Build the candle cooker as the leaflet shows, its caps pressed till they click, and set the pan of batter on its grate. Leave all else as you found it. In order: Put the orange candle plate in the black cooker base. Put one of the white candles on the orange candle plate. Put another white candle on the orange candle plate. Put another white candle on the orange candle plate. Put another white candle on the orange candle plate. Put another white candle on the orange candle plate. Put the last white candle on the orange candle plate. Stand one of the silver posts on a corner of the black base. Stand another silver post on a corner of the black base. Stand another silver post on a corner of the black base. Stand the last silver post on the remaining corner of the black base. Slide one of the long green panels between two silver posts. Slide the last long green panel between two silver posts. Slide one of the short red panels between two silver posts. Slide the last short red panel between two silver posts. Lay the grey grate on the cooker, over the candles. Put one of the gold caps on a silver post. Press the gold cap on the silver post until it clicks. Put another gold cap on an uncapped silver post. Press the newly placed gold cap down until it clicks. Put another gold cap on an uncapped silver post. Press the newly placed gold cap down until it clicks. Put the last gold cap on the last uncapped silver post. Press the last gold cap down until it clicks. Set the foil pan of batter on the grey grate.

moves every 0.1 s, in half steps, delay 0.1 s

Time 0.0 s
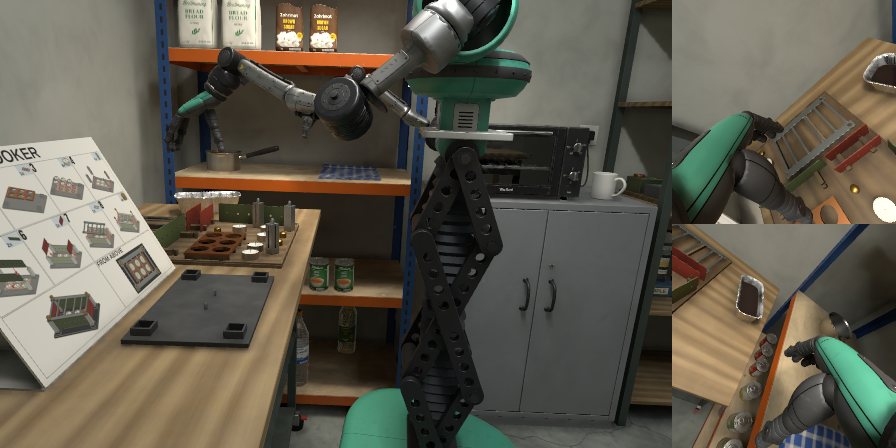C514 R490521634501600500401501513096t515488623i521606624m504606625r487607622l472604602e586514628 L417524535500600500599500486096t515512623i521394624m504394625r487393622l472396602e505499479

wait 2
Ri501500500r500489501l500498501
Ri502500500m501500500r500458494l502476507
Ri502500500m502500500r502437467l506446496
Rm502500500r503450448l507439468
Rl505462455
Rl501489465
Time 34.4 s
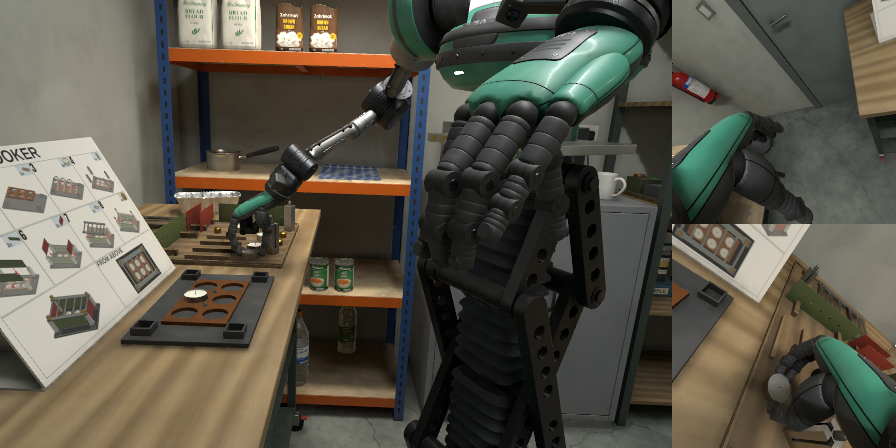C514 R458576493501600502401501513032t515523624i524570625m506570625r490540565l479539558e532496550 L531519326500600500588500548096t515512623i521394624m504394625r487393622l472396602e631498352

Rm500494498r500500497l501501497
Ri499493498r500500497l501500498
Rt501512497r500500497l500500498
Rr500500497l500500498
R500496498
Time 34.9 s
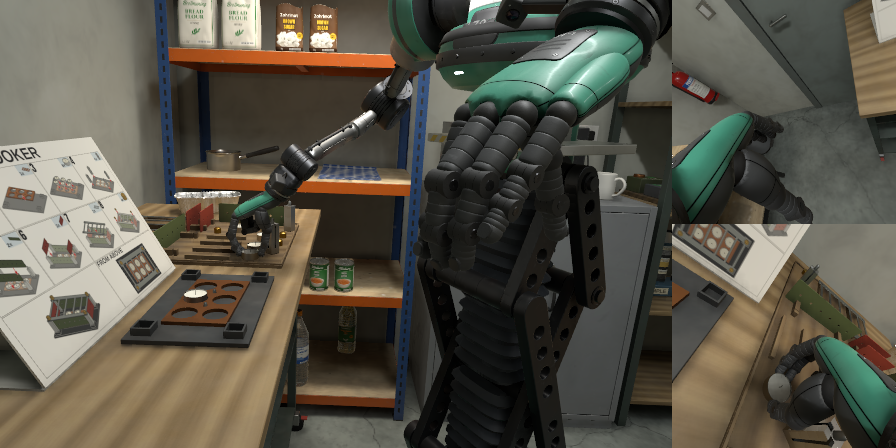C514 R458576493501600502401501513031t515523624i524570625m506569625r490540560l479540555e532496550 L531519326500600500588500548096t515512623i521394624m504394625r487393622l472396602e631498352

R499480494r500501497l500501498e493490507
R498464486500498502500e487486508
R493464461500494500500
R489472432500490500500r499501499l500501498
R486478411500488500500
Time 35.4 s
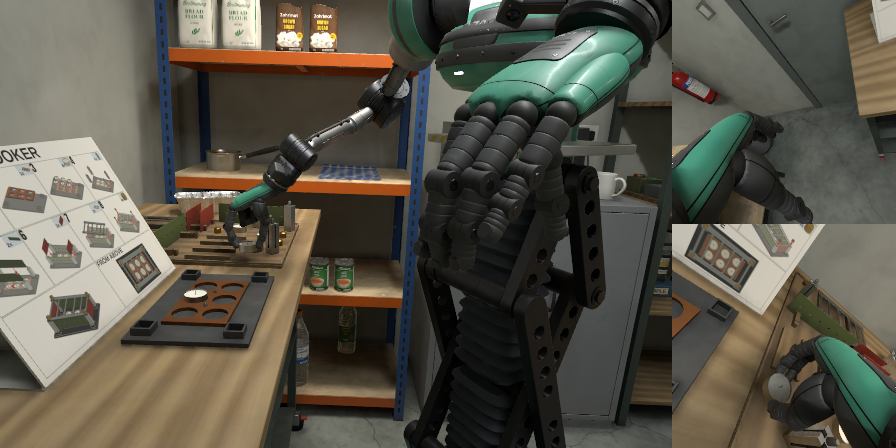C514 R456569484500600502400500509031t515523624i524570625m506569625r490541557l479541552e528496548 L531519326500600500588500548096t515512623i521394624m504394625r487393622l472396602e631498352

R485486403500488500500
R485492399500488500500r500501499
R485496401500486500500
R485498401500486500500
R483498401498486500500
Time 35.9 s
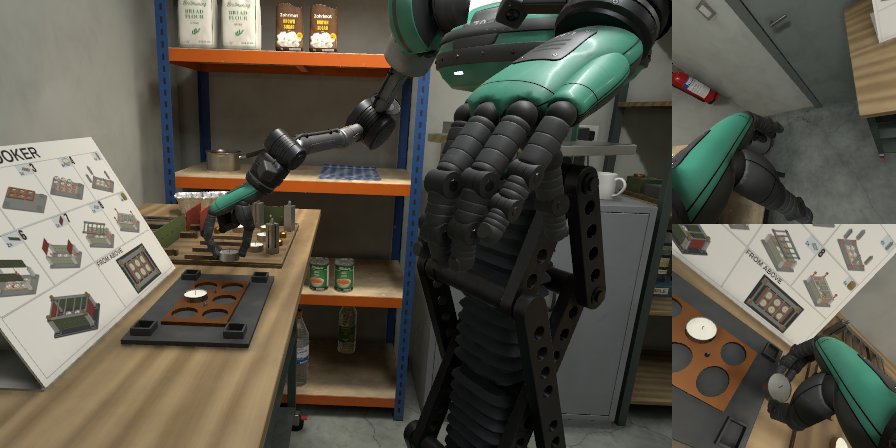C514 R452568458500600503400500497031t515523624i524570625m506569625r490542556l478542551e521509530 L531519326500600500588500548096t515512623i521394624m504394625r487393622l472396602e631498352

R483500401498488500500
R485500401500488500500
R485500401500486500500
R485502401498486502500
R486504407498488502500
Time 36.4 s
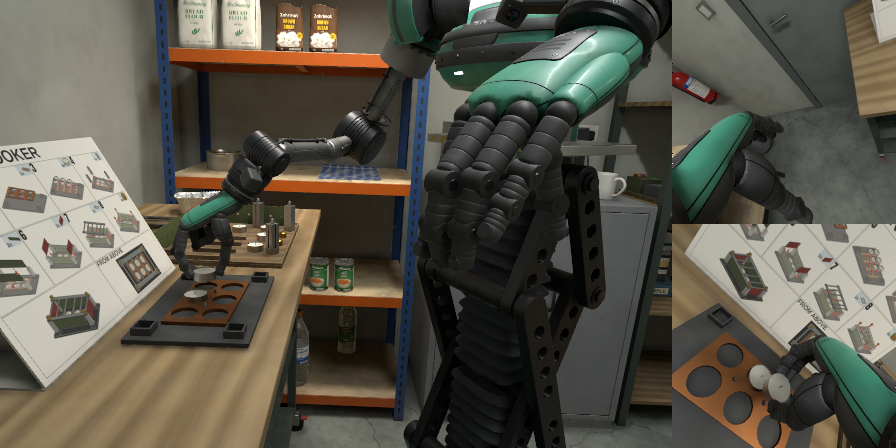C514 R448568431500600502401500484031t515523624i524570625m506569625r490542556l478542551e514514508 L531519326500600500588500548096t515512623i521394624m504394625r487393622l472396602e631498352

R487508418500490500500e475498432
R489516442500492500500
R494522467
R498516488
hold
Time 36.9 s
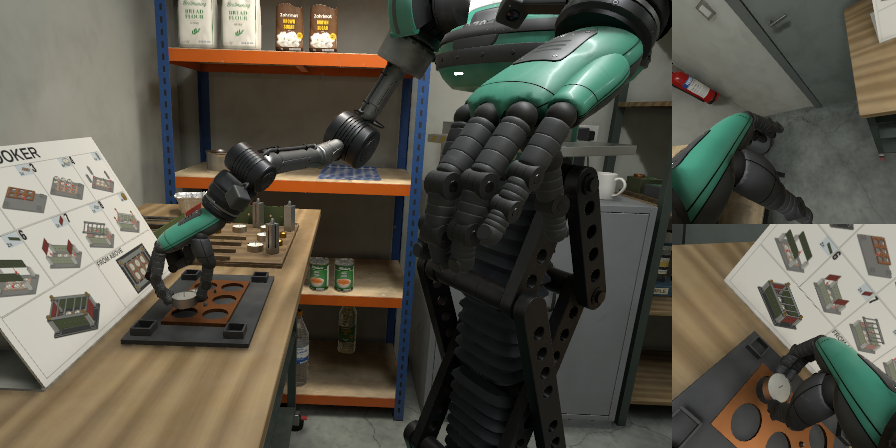C514 R446572417500600503402501479031t515523624i524570625m506569625r490542556l478542551e510514496 L531519326500600500588500548096t515512623i521394624m504394625r487393622l472396602e631498352

hold
hold
R500500502
R502504502502500502500
R502508500
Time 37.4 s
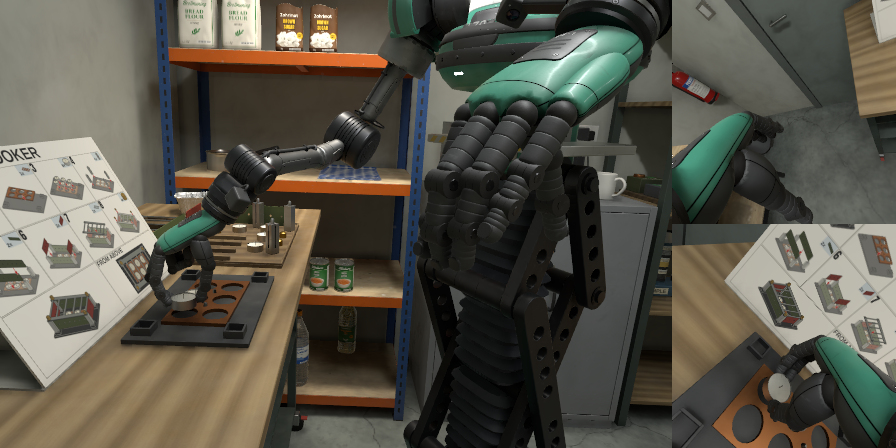C514 R446573417499600503402500479031t515523624i524570625m506569625r490542556l478542551e510514496 L531519326500600500588500548096t515512623i521394624m504394625r487393622l472396602e631498352

R502512500
R500512500
R500510500
R500506500
hold
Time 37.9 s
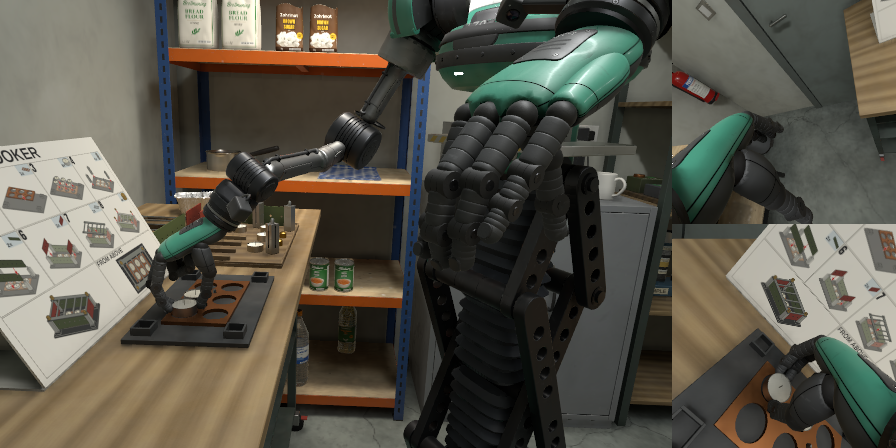C514 R446575417499600503402499479031t515523624i524570625m506569625r490542556l478542551e511514496 L531519326500600500588500548096t515512623i521394624m504394625r487393622l472396602e631498352

R502502500
hold
hold
Rt501510498i500495499m500496499r500501500
Rt500504500i500498500m500498500
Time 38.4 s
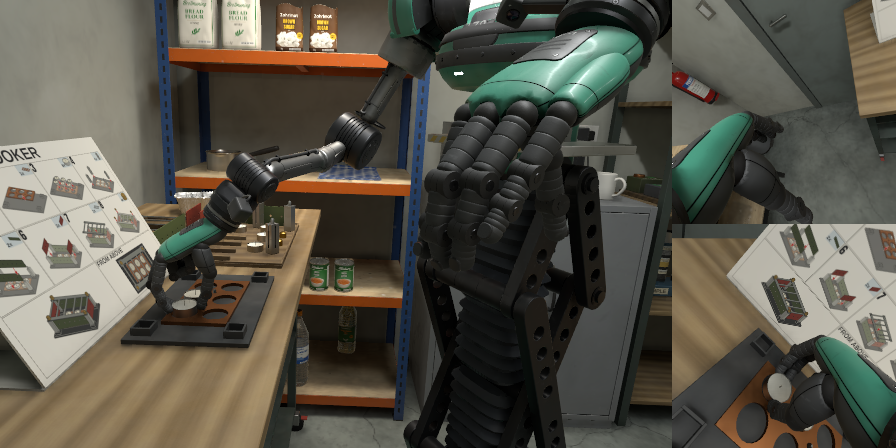C514 R446575417499600503402499479031t515523624i524570625m506569625r490543556l478542551e511515496 L531519326500600500588500548096t515512623i521394624m504394625r487393622l472396602e631498352

Rt500499500i500501500m500501500r500499500
Rt500499500m500501500r500499500
Rt500498500i500502500m500502500
Rt500498500i500502500m500502500
Rt500495500i500505500m500505500r500500501l500500501
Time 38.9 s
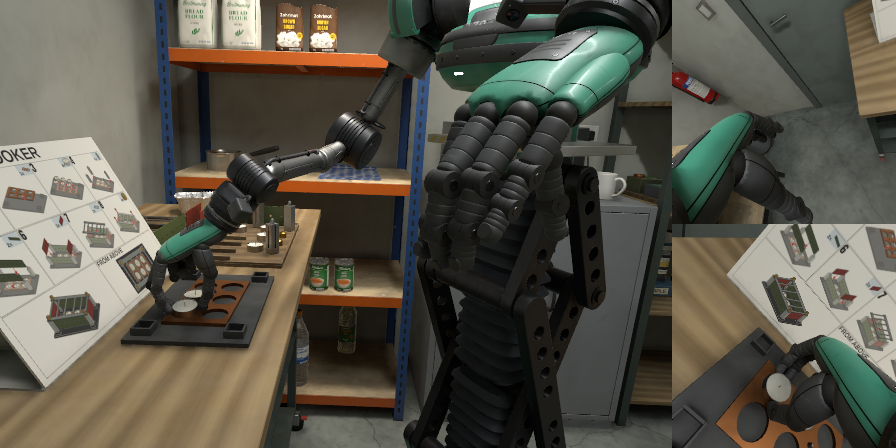C514 R446576417499600503402500479037t515521625i524573625m506572625r490542556l478542551e511515496 L531519326500600500588500548096t515512623i521394624m504394625r487393622l472396602e631498352

Rt500494500i499505500m500506500r500500503l500499503
Rm500505500r500499503l501497504
Ri500502500r500498507l501498505
Ri500501500r500499505l500499503
Rr500500504l500500502
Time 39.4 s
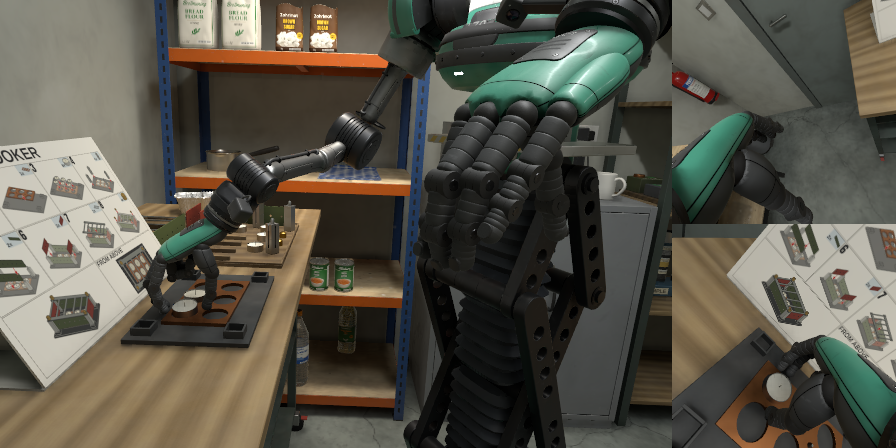C514 R446575417499600503402499479048t515515625i524578625m506578625r490540563l479539556e511515496 L531519326500600500588500548096t515512623i521394624m504394625r487393622l472396602e631498352

Rr500500502l500500502
Rr500500502
Rl500500502
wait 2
Rt500506500i500495500m500495500
hold
Ri500495500m500495500
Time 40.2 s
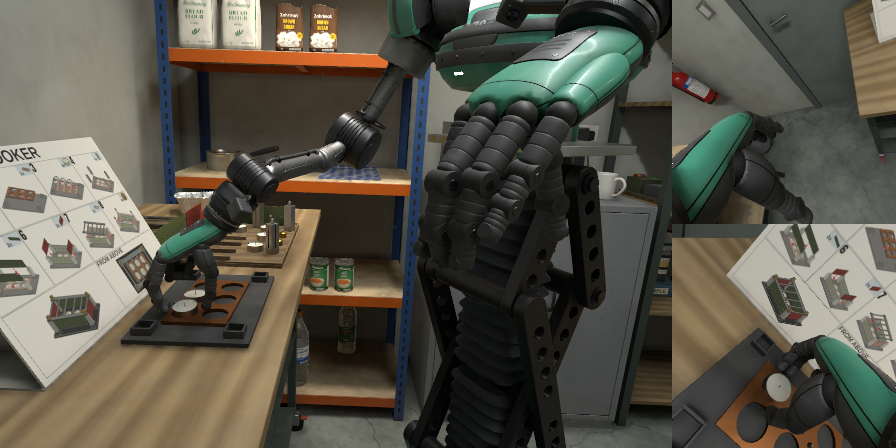C514 R446575417499600503402499479041t515519625i524574625m506574625r490540566l478539559e511515496 L531519326500600500588500548096t515512623i521394624m504394625r487393622l472396602e631498352

Rt500505500i500495500m500495500
Rt500505500i500495500m500495500
Ri500495500m500495500
Rt500502500i500499500m500499500
Rt501506498i500498499m500498499
Rt501511498i499496499m500497499r500500497l501501497
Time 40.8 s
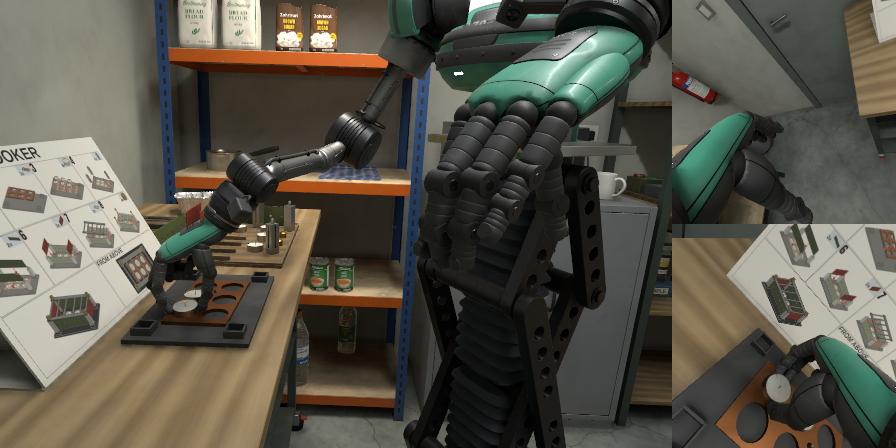C514 R446575417499600503402499479034t515522625i524570626m506570626r490540566l478539559e511515496 L531519326500600500588500548096t515512623i521394624m504394625r487393622l472396602e631498352

Rt501510498
Ri499495499m500496498r500500497
Rr500500497l501500498
Ri500494499l500500498
Rm500496499r500500497l500500498
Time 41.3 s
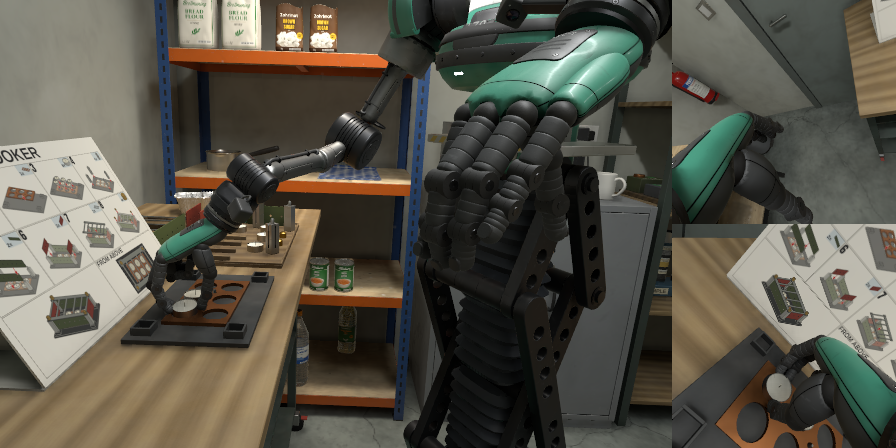C514 R446575417499600503402499479032t515523624i524571625m506570625r490540561l479540555e511515496 L531519326500600500588500548096t515512623i521394624m504394625r487393622l472396602e631498352

hold
Rr500500497l500501498
R498496500502500500500
hold
R499496496i499495499r499501499l500501498
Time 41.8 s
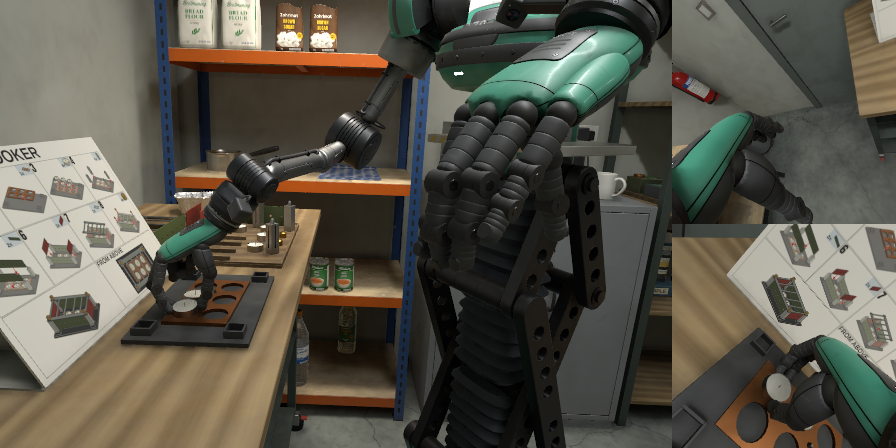C514 R446575417499600504402500479032t515523624i524570625m506570625r491540558l479541552e511514495 L531519326500600500588500548096t515512623i521394624m504394625r487393622l472396602e631498352

R499500494
R501502496
Rr500501499
hold
hold
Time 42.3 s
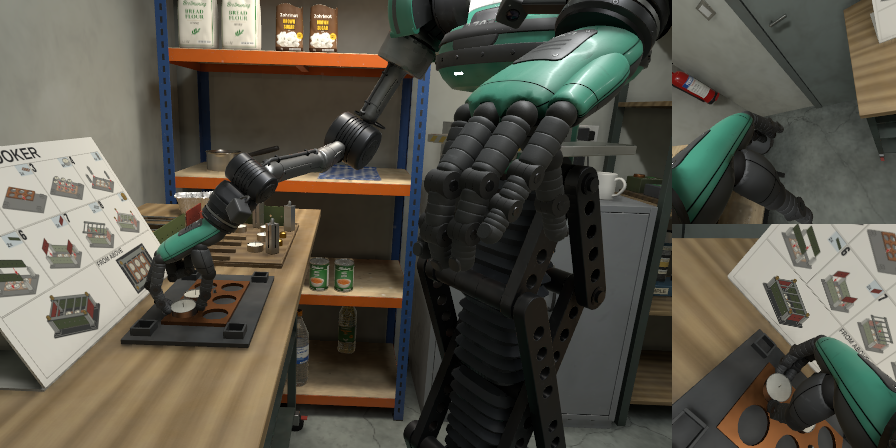C514 R446575416499600504402500479032t515523624i524570625m506570625r490542556l478542551e511514495 L531519326500600500588500548096t515512623i521394624m504394625r487393622l472396602e631498352

Rt500505499i500497499m500498499
Rt500501500i500499500m500499500
Rt500499500i500501500m500501500
R500500500t500499500i500502500m500502500
Rt500498500i500503500m500503500
Rt500497500i500503500m500503500
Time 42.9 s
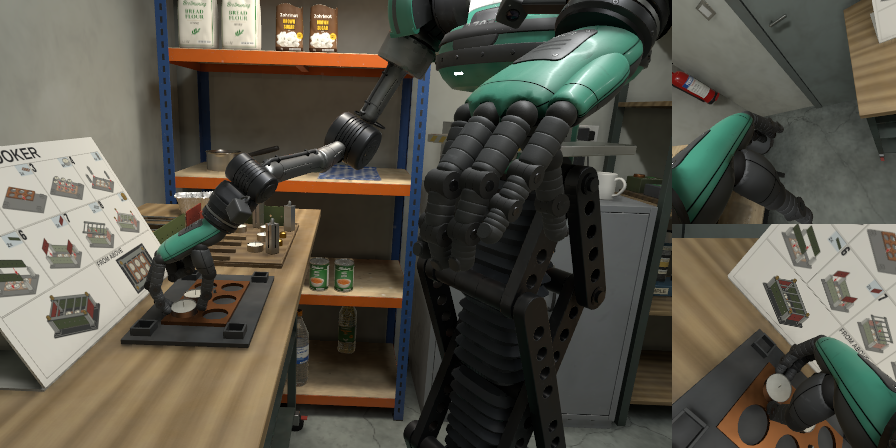C514 R446575417499600504402500479036t515521625i524572625m506571625r490542556l478542551e511514495 L531519326500600500588500548096t515512623i521394624m504394625r487393622l472396602e631498352

Rt500494500i500506500m500506500r500499502l500499501
Rr500498506l500498505
Rr500499506l500499504
Rl501498504
Rm500501500r500500502l501499504
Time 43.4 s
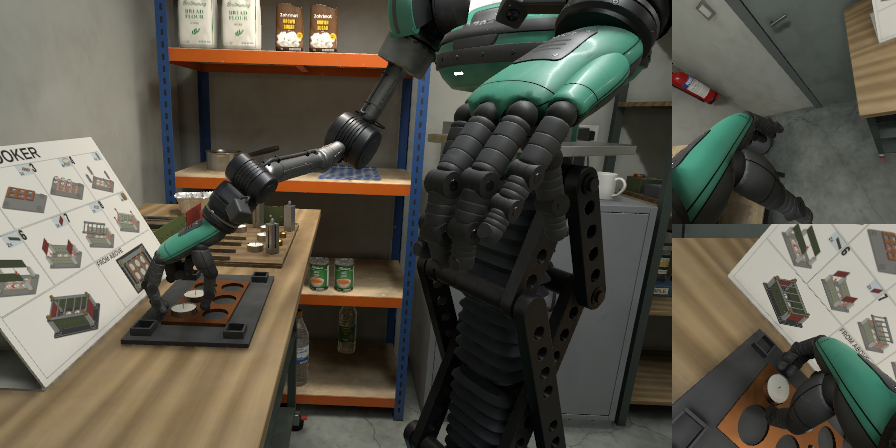C514 R446575416499600504402500479048t515515625i524578625m506578625r490540562l478540555e511514495 L531519326500600500588500548096t515512623i521394624m504394625r487393622l472396602e631498352

Rr500500502l501499504
Rr500500502
Rr500500502
Rr500500502
R500488500
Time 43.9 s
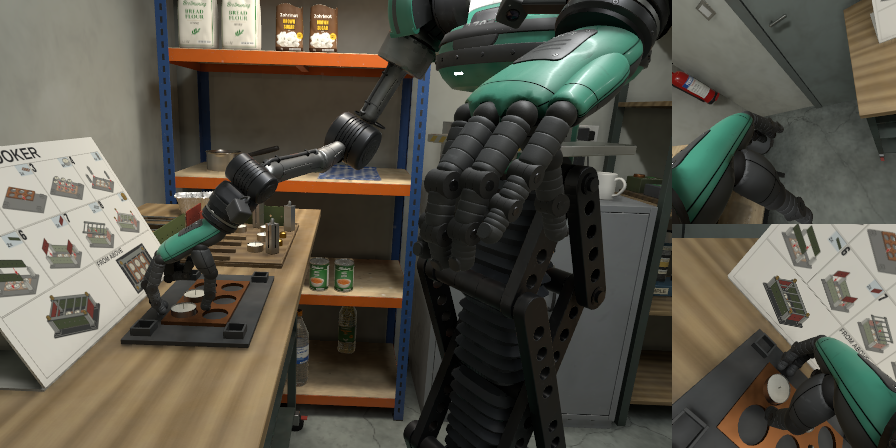C514 R446575416499600504402500479048t515515625i524579625m506579625r490540565l479539559e511514495 L531519326500600500588500548096t515512623i521394624m504394625r487393622l472396602e631498352

R500466502
R501440508
R504418519500498500500
R507414539
R511426566500496500500e496486574
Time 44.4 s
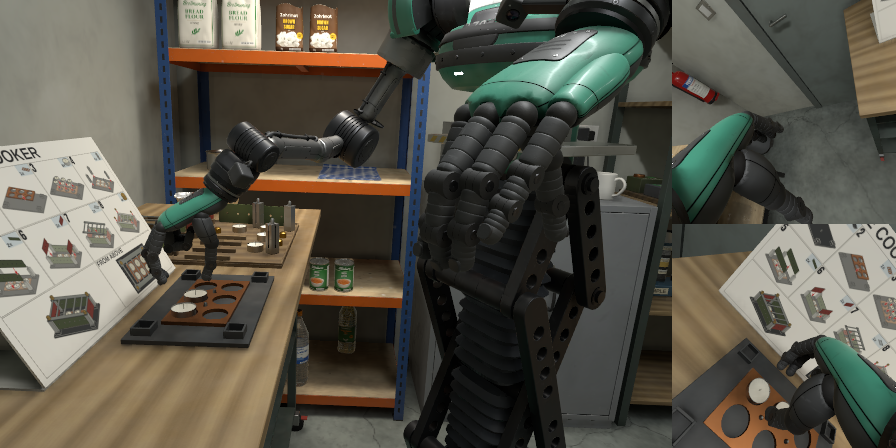C514 R447559420498600503402499478049t515515625i524579625m506579625r490540566l479539559e510513501 L531519326500600500588500548096t515512623i521394624m504394625r487393622l472396602e631498352

R512448590500494500500
R512474605500494498500
R516494611500494498500
R515500613500494498500
R516502611500494498500
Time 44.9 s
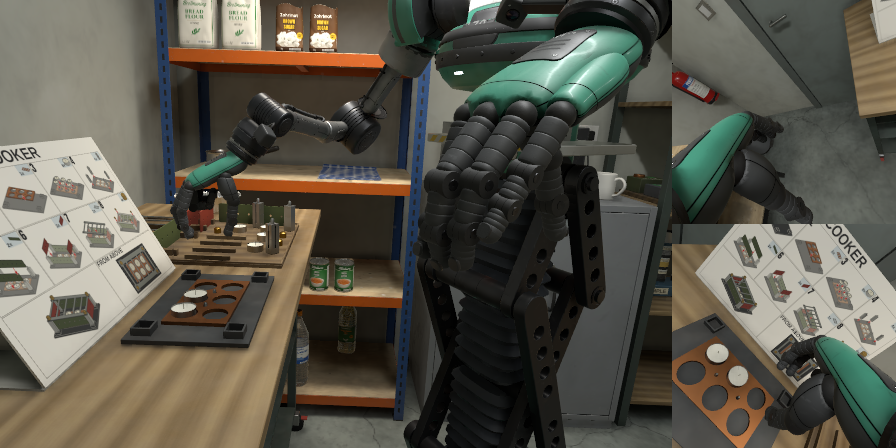C514 R450552448498600503404499473049t515515625i524579625m506579625r490540566l479539559e514506529 L531519326500600500588500548096t515512623i521394624m504394625r487393622l472396602e631498352

R516502611500494500500e526428608
R514502611500494500500
R514500611500494498500
R514500607500494498500
R515500599500494498500e542420562
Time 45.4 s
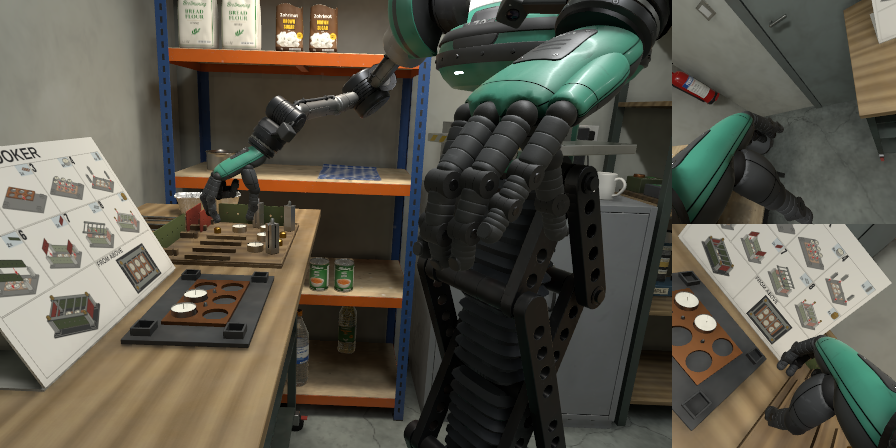C514 R453552477499600502405499467049t515515625i524579625m506579625r490540566l479539559e520482555 L531519326500600500588500548096t515512623i521394624m504394625r487393622l472396602e631498352

R516506595500494498500e565456543
R515516601500494498500e576474532
R513528603500494500500e582494519
R509552584e568522501
R505570557502498500500e536530491
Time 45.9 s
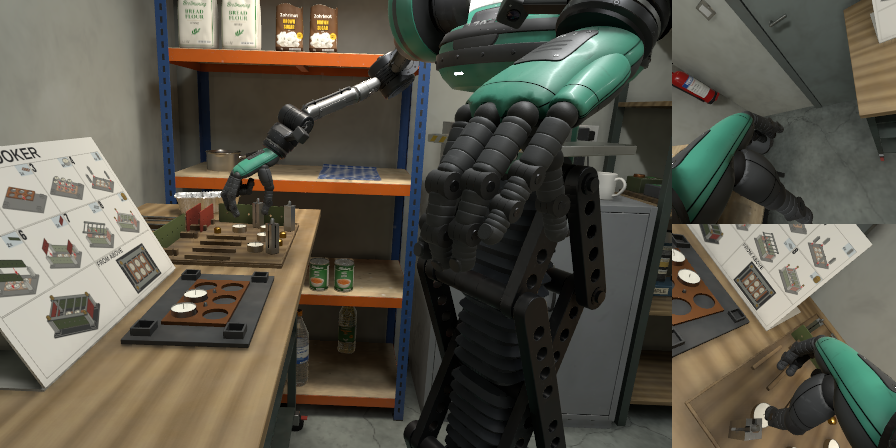C514 R457558502499600501407500462049t515515625i524579625m506579625r490540566l479539559e539478562 L531519326500600500588500548096t515512623i521394624m504394625r487393622l472396602e631498352

R502568529
R501554510
R500528502
R500508500
hold
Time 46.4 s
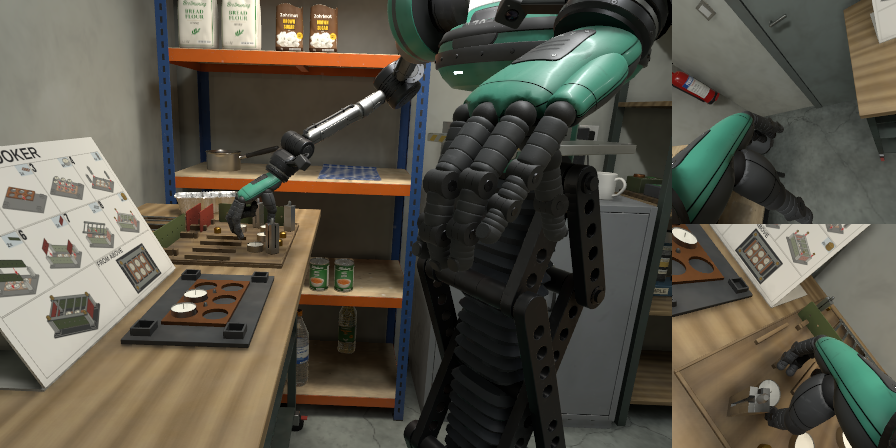C514 R457570506499600502408500462049t515515625i524579625m506579625r490540566l479539559e540482560 L531519326500600500588500548096t515512623i521394624m504394625r487393622l472396602e631498352

hold
R502512500498500500500
R504526503498500498500
R504530503
R502526500
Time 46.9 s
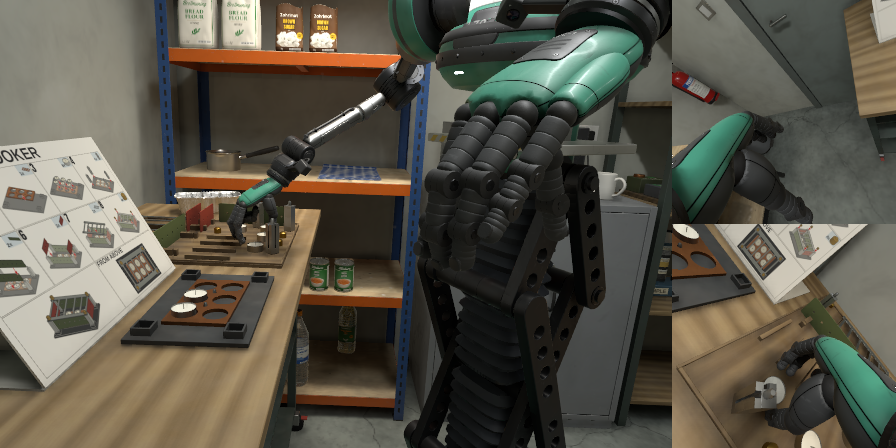C514 R458574507500600501408501462049t515515625i524579625m506579625r490540566l479539559e540484559 L531519326500600500588500548096t515512623i521394624m504394625r487393622l472396602e631498352

R500516500
hold
R500500500
Rt500503500i499497500m500497500
Rt500505500i499495500m500495500
Rt500505500i500495500
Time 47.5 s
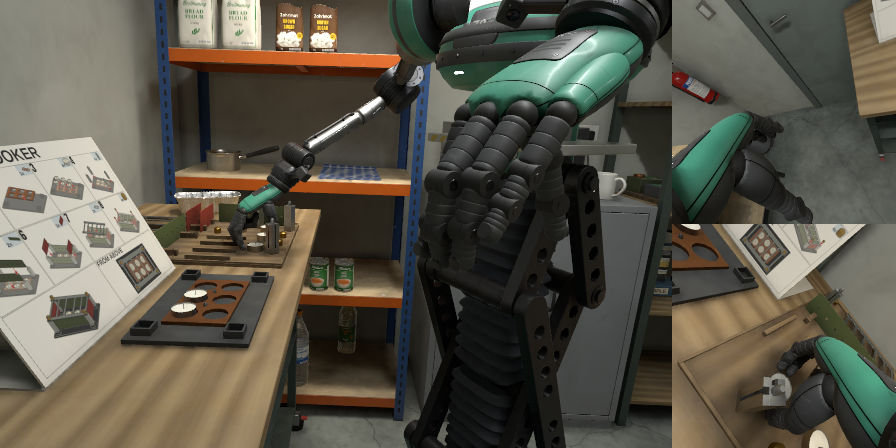C514 R458576507500600501408501462044t515517625i524576626m506576625r490540566l479539559e539485559 L531519326500600500588500548096t515512623i521394624m504394625r487393622l472396602e631498352

Rt500505500i500495500m500495500
Rt500504500i500495500m500495500
Rt500505500i500495500m500495500
Rt500500499i500494500m500495500
Rt500503499i500499499m500499499
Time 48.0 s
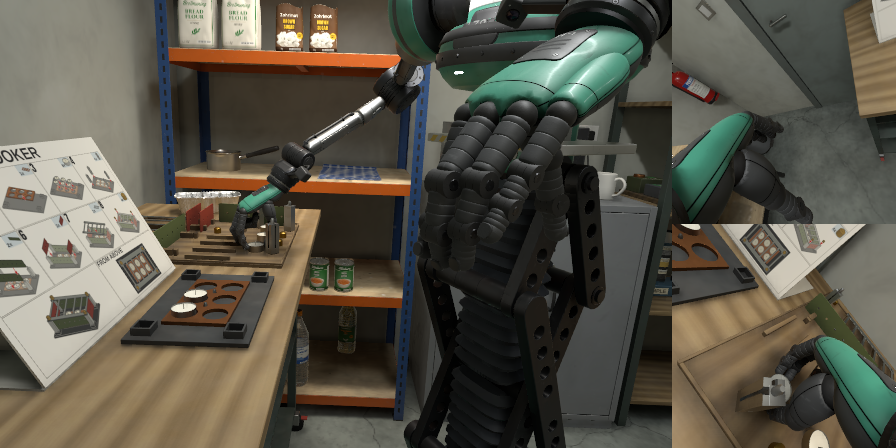C514 R458576507500600501408501462034t515521625i524569626m506570625r490540566l479539559e539485559 L531519326500600500588500548096t515512623i521394624m504394625r487393622l472396602e631498352

Rt501508498i499498499m500498499r500500498l500501499
Rt501514498i499497499m500498499r500500497l500500497
Rt501513498i499495499m500496499r500500497l501500497
Ri500494499m500495499r500500497l501501497
Rm500494498r500500497l501501497
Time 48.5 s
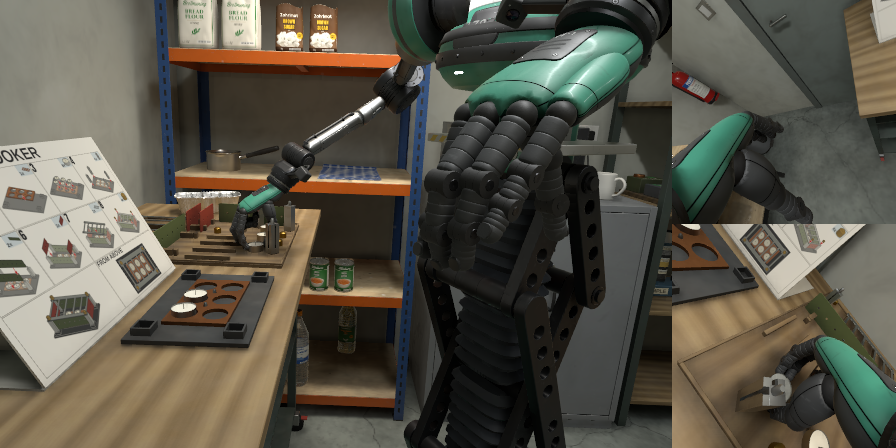C514 R458576507500600501408501462032t515524624i524570625m506570625r490540563l479539556e539485559 L531519326500600500588500548096t515512623i521394624m504394625r487393622l472396602e631498352

Rr500500497
Rr500500497l500500498
R500496500
R500476500r500501497l500500498
R502454500
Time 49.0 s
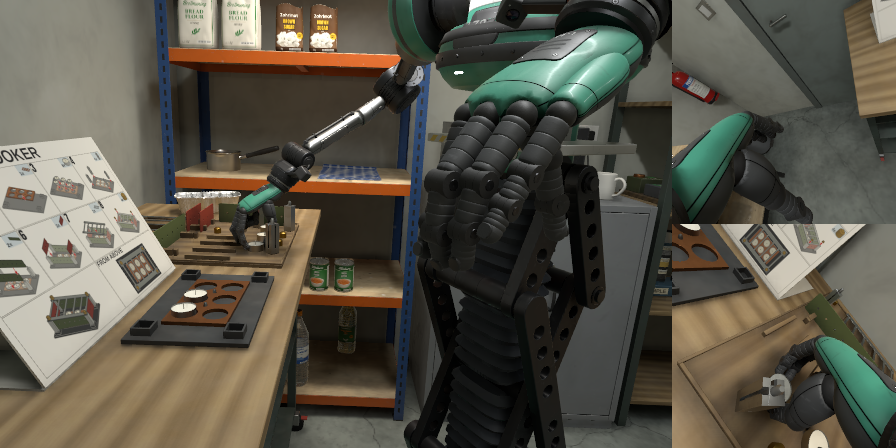C514 R458574507500600501408501462032t515523624i524570625m507570625r490540558l479540553e540484559 L531519326500600500588500548096t515512623i521394624m504394625r487393622l472396602e631498352

R502430498
R507414495500498500500r499501499l500501499e524474513
R519416476500488500500e540496503
R534430456500478500500e543516494
R545456437500470500500r500502499l500501499e534530484
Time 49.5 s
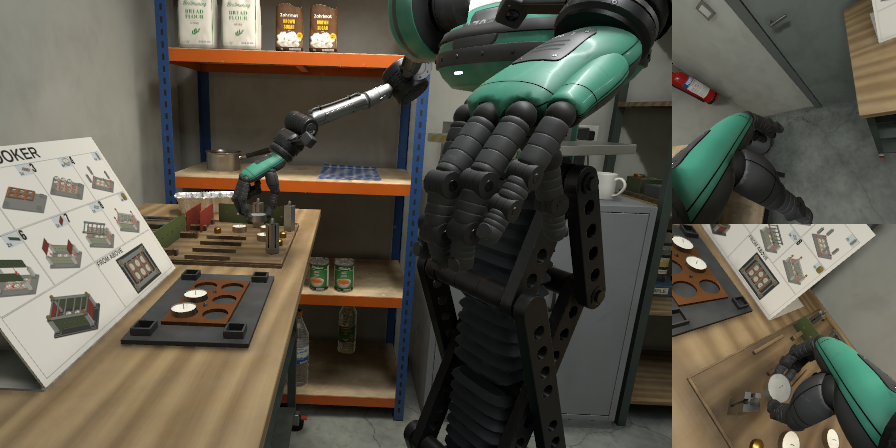C514 R462554502500600501411500454032t515523624i524570625m507570625r490542557l478541551e547480561 L531519326500600500588500548096t515512623i521394624m504394625r487393622l472396602e631498352

R548482426500464500500e523538479
R549498420500462500500e502524486
R547500419500462498500e476506497
R539500418500462498500e455498502
R529500419498464500500e439498500
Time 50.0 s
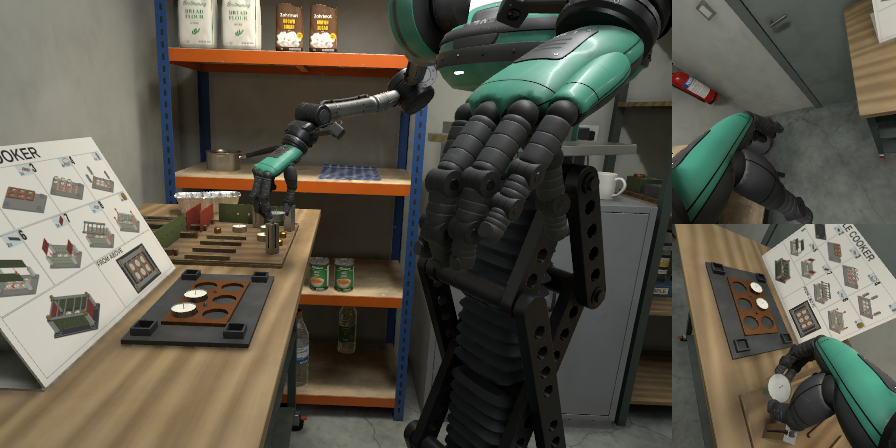C514 R474552481500600502431501427032t515523624i524570625m507570625r490543556l478542550e546486559 L531519326500600500588500548096t515512623i521394624m504394625r487393622l472396602e631498352

R517500419498464500500e424498496
R507500420500462500500e413504486
R492498420500462500500e408508476
R478500420498464500500e412520462
R466498421498464500500e422534447
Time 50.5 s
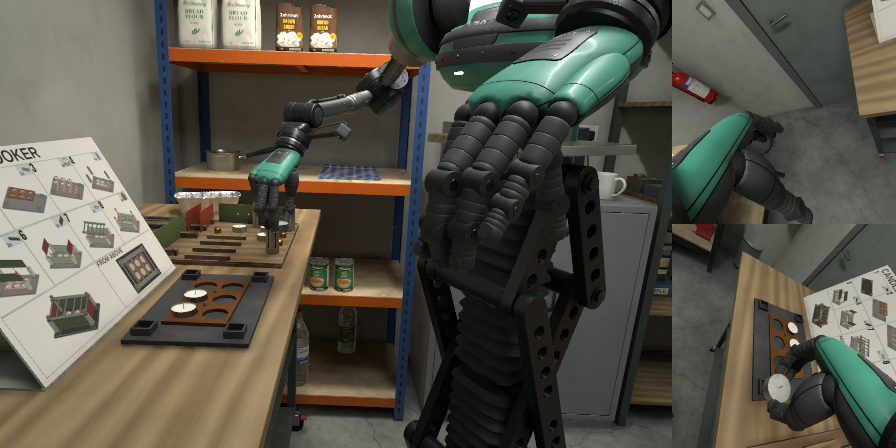C514 R475552459499600501460501408032t515523624i524570625m507570625r490543556l478542550e523488553 L531519326500600500588500548096t515512623i521394624m504394625r487393622l472396602e631498352

R456498422498464500500e432546433
R450498421498462500500e438550419
R446500418498462500500
R446514420498464500500
R451534429500468500500
